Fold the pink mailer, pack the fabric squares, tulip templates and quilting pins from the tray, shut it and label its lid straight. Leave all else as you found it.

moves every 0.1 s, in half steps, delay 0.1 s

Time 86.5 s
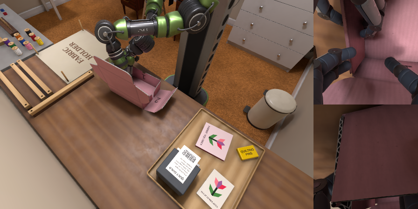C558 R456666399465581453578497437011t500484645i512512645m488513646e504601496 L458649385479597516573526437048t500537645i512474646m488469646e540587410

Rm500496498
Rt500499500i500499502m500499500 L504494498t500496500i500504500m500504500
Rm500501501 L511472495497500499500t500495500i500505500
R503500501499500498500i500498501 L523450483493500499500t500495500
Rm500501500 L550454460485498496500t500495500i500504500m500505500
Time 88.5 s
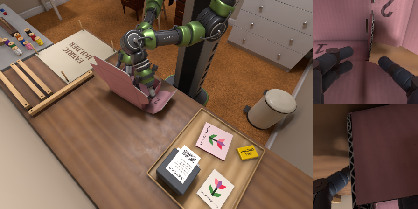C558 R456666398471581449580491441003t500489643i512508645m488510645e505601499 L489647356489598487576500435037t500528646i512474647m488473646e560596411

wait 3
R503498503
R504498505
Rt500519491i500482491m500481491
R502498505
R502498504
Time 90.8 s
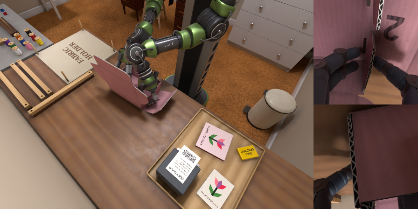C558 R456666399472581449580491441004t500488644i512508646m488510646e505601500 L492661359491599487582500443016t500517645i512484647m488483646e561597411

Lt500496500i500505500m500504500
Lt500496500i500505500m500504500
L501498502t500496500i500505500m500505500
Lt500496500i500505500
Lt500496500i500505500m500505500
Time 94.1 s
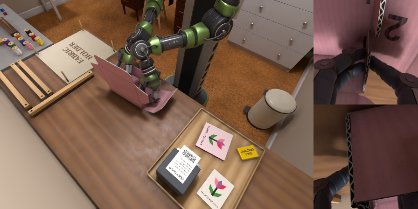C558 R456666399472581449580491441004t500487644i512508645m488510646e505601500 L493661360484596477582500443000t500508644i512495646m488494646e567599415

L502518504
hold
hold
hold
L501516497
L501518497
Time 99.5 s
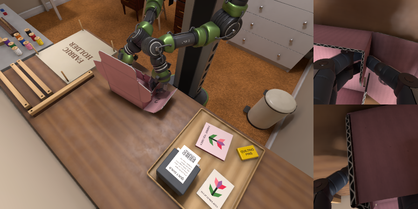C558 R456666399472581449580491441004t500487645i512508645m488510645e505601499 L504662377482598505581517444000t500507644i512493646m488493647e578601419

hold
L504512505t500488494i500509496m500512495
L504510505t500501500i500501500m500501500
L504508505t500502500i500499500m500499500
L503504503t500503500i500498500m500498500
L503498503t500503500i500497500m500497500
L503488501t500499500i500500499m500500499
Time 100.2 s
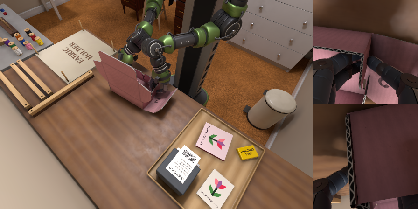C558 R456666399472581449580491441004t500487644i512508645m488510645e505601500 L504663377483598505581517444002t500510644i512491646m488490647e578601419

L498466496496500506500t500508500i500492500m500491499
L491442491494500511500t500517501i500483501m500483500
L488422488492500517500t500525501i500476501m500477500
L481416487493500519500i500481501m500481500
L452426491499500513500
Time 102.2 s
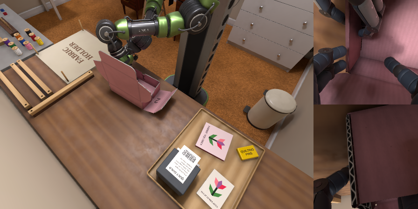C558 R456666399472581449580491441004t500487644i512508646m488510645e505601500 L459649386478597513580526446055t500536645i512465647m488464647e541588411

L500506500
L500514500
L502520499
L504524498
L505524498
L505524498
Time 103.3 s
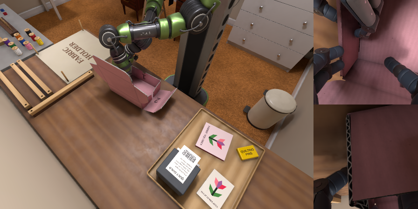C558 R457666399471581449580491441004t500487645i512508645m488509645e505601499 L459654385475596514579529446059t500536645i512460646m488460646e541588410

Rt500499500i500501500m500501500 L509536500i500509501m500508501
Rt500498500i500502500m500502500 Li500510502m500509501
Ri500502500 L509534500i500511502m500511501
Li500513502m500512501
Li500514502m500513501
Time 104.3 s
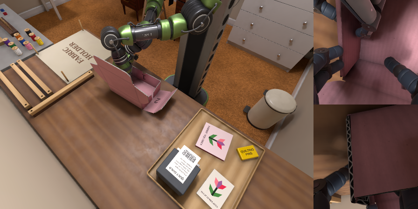C558 R457666399471581448580491441010t500484645i512510646m488512645e505601500 L459654385472595516578532446059t500536645i512460647m488461647e542588410

Li500518500
Li500518500m500516499
Rt500501500 Li500519500m500516499
Li500519499m500517498
Rt500501500 Li500519499
Li500520499m500517498
Lm500517498
R498502495 Li500520499
R497502493 Lm500517498
hold
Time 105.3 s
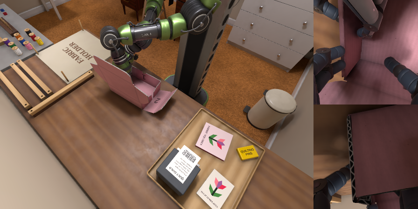C558 R457666399472581448580491441009t500485645i512511646m488512646e505601500 L458654385472595516578532446057t500536645i512462646m488463647e542588410

Li500521499m500518498
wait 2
Rt500501500 L514540498i500522499
L513542499m500518498
L513544499
L513546499
L516546497
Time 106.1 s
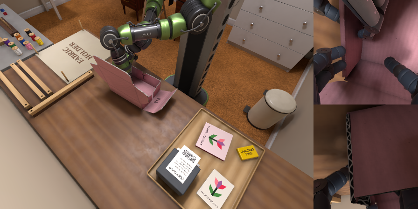C558 R456666399471581448580491441009t500485645i512511646m488512646e505601499 L458654385472595516578532446055t500536645i512463646m488464647e542588410

L520546495
L521546493
L523546492i500522499
Rt500501500
L516544497i500523498
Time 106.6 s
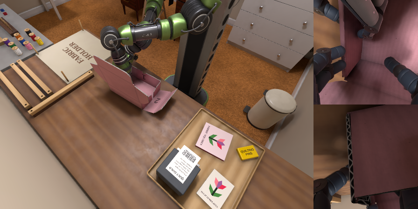C558 R456666399471581448580491441009t500485645i512511646m488512646e505601499 L458654385472594517578533446056t500536645i512462647m488463647e542588409

L513544499i500524498m500519497
L510544502
L513544499i500524498m500519497
Rt500501499 L518546496
L522546495i500523498
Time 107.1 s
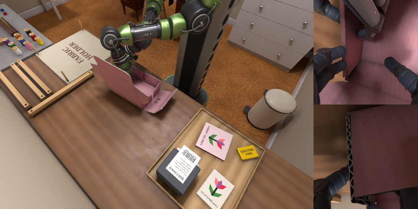C558 R457666399471581448580491441009t500485645i512511646m488512646e505601499 L458654385472595517578533446055t500536645i512464646m488465646e542588409

L525546491
hold
L522544495
L518544496
L516544497i500525498
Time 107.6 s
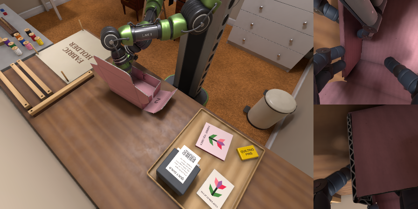C558 R456666399472581448580491441008t500486644i512511646m488512646e505601499 L458654385472594517578533446056t500536645i512462646m488463647e542588409

hold
Rm500499499 Li500525498
Li500526497
hold
Lm500520497
Rt500500501
R498490496500496500500t500491501i500512500m500509500 Li500526497
R496470500500488500500t500479501i500524500m500521501
R494452501501482497500t500479500i500524500m500523501
R493438503504478494500i500515500m500515501 Li500527497
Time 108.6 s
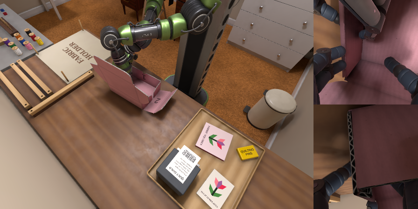C558 R456664399472581448581491443027t500477646i512521646m488521646e505601500 L458654385472595517578533446056t500536645i512463646m488464646e542588409

R494432505508482488500
R493426510513486481500
R492434517517490475500
R487452525518490472500
R483476536516492473500
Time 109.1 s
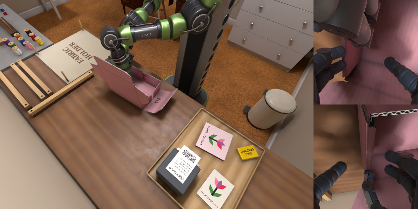C558 R455651401486585450586486452055t500463645i512536646m488535646e506601502 L458654385472595517578533446056t500536645i512463646m488464646e542588409

R479498547514492474500
R482510543511494480500
R488510527 Li500528498
R494506511504500494500
hold
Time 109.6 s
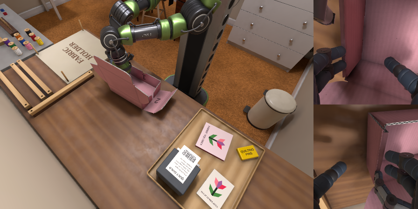C558 R453649410502590457586476454055t500463645i512536646m488535646e507601500 L458654385472595517578533446055t500536645i512463646m488464646e542588409

R498508496
R498516495
R498526496
R498530496 Li500528497
R498526496
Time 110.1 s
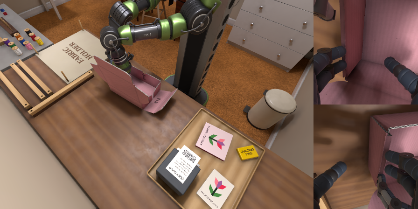C558 R452651410503591458585476454055t500463645i512536646m488535646e507601500 L458654385472594517578533446055t500536645i512464647m488465647e542588409

Ri500500501
R501518497 Li500527497
R501516497i500498502 Li500526497m500517498
Ri500497502 Lm500516498
Ri500496502 Lm500515498
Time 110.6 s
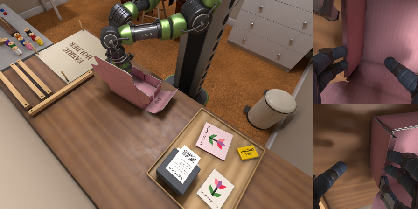C558 R452652410504590457585474454056t500463645i512538645m488535646e507601500 L458654385472595516578533446053t500536645i512466646m488467646e542588409

R501516497i500495502 Li500524497m500514498
R501522497i500494502 Li500523498m500513498
R501528497 Li500522498
R499534498i500492501 Lm500511499
R499540498 Li500521499m500510499
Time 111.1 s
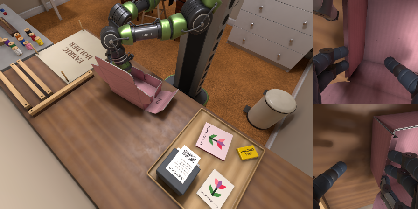C558 R452652410505590456585473454057t500463645i512540646m488535646e507601500 L458654385472595516578532447051t500536645i512467646m488468646e542588409

Ri500490501 Li500520499
Ri500488502 Li500519499m500509500
Ri500487503 Li500519500m500508500
R502536499i500485503 Li500518500m500507500
Ri500484503 Li500518500m500507500
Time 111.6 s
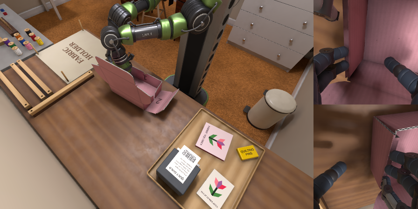C558 R452653410506589455585471455058t500463645i512542645m488535646e507601500 L459654385472595516578532447052t500536645i512467646m488468646e542588409

Ri500483503 Li500517500m500506500
Ri500482502 Lm500506500
Ri500482502 Li500517500m500505500
Ri500481502 Li500516500
Ri500480502 Lm500504500
Ri500479502 Li500515500m500504500
Lm500503500
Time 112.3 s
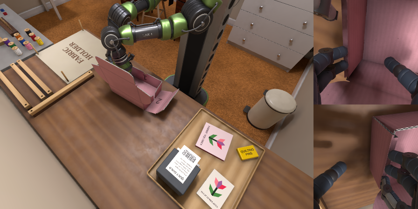C558 R453653410507589455584471455057t500463645i512540647m488535646e507601500 L459654385472595516578532447053t500536645i512466646m488466646e542588409

R499534498i500478501 Li500515501
R501526497509500509500 Lm500503501
R502520495t500508500i500486500m500492500 Li500515501
R502512495t500512500i500485499m500488500 Lm500503501
R502500495506500508500t500512500m500488500 Lm500503501
R500486496t500511500m500489500
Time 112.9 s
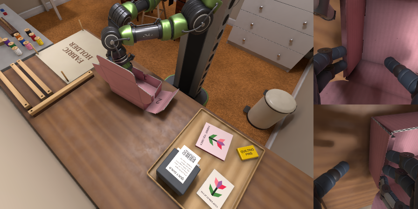C558 R453652409507590456585472455046t500469645i512536647m488529647e507601500 L459654384472595516578532447055t500536645i512464646m488465647e542588409

R501480493502500510500t500505500i500487500m500495500 Lm500504500
R508482488495500513500t500504500i500489500m500496500
R512488483490502516500t500506499i500496499m500495499 Li500520500
R518494481485502516500t500502500i500497500m500498500 Li500522499m500509500
R518496481483502516500t500504499i500495499m500496499 Li500523499m500510500
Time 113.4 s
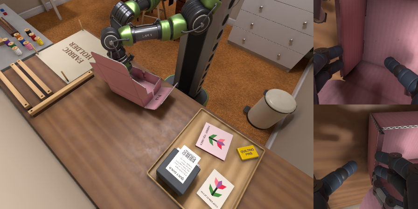C558 R454649408501590456586477455022t500480645i512521647m488519646e507601501 L459655385472595517578532446060t500536645i512459647m488460647e542588409

R518498481483502516500t500499500i500498500m500501500 Li500524498m500511499
R517498479483502516500 Li500525498m500511499
R517498479485504516500t500498501 Li500525498m500511499
R515504480487502515500 Li500524498m500511499
R511518482490502511500 Li500524499m500510500
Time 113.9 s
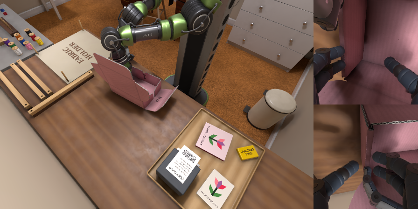C558 R458648405490584446588482456019t500481645i512518646m488518646e509600507 L459655385472595516578532447057t500536645i512462646m488463646e542588409

R506538484493502510500
R500554485
R495564485501504506500 Lm500507501
R494566481503506507500
R493564479507508510500 L512544501i500520500m500506501
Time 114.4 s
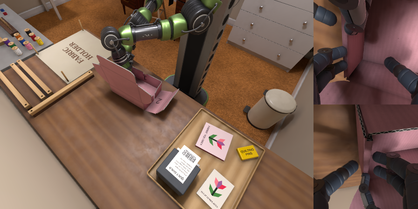C558 R459654402484580442588486455020t500480646i512518646m488518646e508600508 L459654385472595516578532447054t500536645i512465646m488466646e542588409

R491562475508510512500 L512540501
R493552479507510510500 L512536501m500505501
R495534485505506506500 L512532501492498486500
L510530502i500519499m500504500
R498506496 L510526502i500519499m500504500
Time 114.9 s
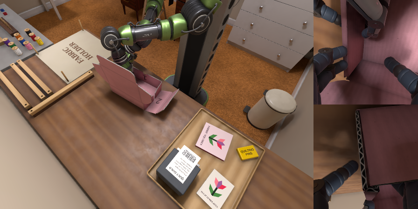C558 R458665398475581447586494450020t500480646i512518646m488518646e505601501 L459654384473595516578532447054t500536645i512465647m488466647e542588409

L508522503
L508518503493498490500i500518499m500503500
L508516503i500517499m500502500
L510512502i500516499m500501500
L510508502i500515499m500499500
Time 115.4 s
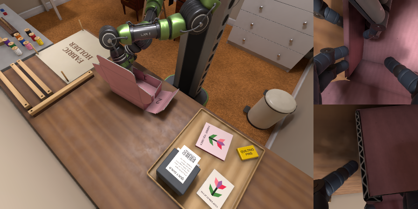C558 R457666398475581447586494449020t500480646i512518646m488518646e505601500 L459654385475596515579529447052t500536645i512467647m488468647e541588410

L509506500i500514499
L507500501i500513498m500499500
L509490500m500498500
L507482501i500511498m500497500
Ri500499500m500499500 L507476501i500506499
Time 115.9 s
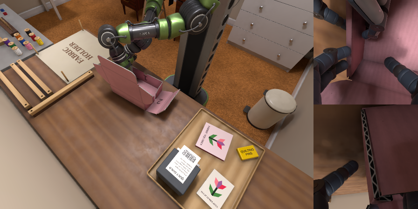C558 R457666398475581447586494450021t500480646i512519646m488519646e505601500 L459653385477596513580527447050t500536645i512472647m488467647e541588410

Rm500498500 L505476502i500502499
Li500490500
L503492501i500488501
L503496501500498500500i500489501
Li500494500
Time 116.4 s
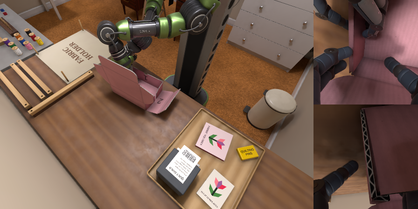C558 R457666398475581447586494449020t500480646i512518646m488518646e505601500 L460649385478597513581526447052t500536645i512470646m488464647e542588410

hold
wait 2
R503500503
hold
hold
R503500503
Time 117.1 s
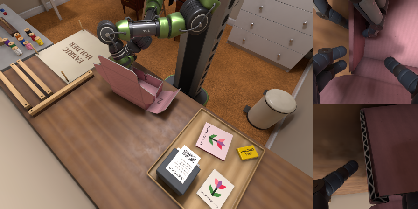C558 R457666398475581447586494449020t500480646i512518646m488518646e505601500 L460649385478597513581526447055t500536645i512464646m488464647e542588410

hold
hold
hold
Rt500504500i500497500m500497500 L505502498500498500500
R502498499501500502500t500505500i500495500m500495500 L509502496
Rt500505500 L511502495500496500500
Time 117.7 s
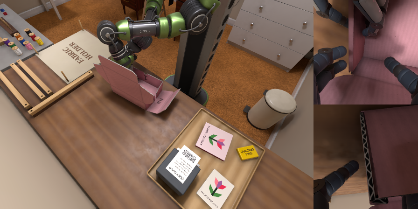C558 R458666398475581447586494449017t500482646i512517646m488517647e505601501 L460649384478597512581526448055t500536645i512464646m488464647e542588410

R504498498t500505500i500495500m500495500
R504500498501500502500t500505500i500495500m500495500
Rt500505500i500495500m500495500
R503500501502500504500t500504498i500498499m500497499
R503500501t500511494i500493496m500492496
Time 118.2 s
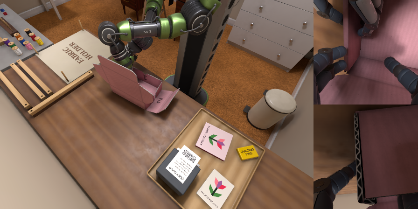C558 R458666398474581448586495449006t500488646i512511647m488511647e505601500 L461650384477597512582526449055t500536645i512464646m488464647e542588410

Rt500518490i500487493m500486493
R502500499501502502500t500520489i500485493m500485492 L501498502500502500500
R503498503501508502500t500519490m500485493 L498490501500506500500
R506498504501514502500 L496482502500512500500
R507498506500520500500t500518491 L495474502500516500500
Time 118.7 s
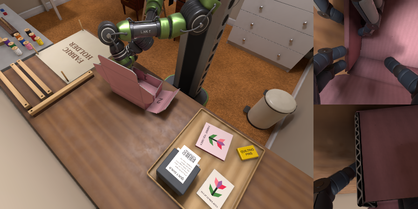C558 R458666398472581449585497448003t500490644i512510646m488510646e505601500 L461649384478597513581526448055t500536645i512464646m488464647e542588410

R505498506500524500500 L493472503500518500500
R505498506500524500500 L493472503500518500500
R505498506500524500500 L493474503500516500500
L496480502500512500500
hold
